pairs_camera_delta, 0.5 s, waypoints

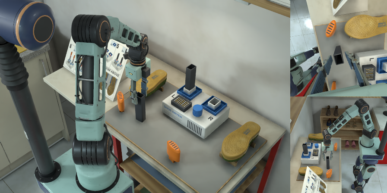R -25 -4 1541, 2 74 67, 61 -54 58, 52. Base. Camera 1187, -3 -74 -67

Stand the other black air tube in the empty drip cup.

position x=+1 y=+17 z=+16 rotation rx=+0.5 ry=+0.1 rz=-0.1 grip=-31 | base forward=+0 left=+0 turn_left=+0.0
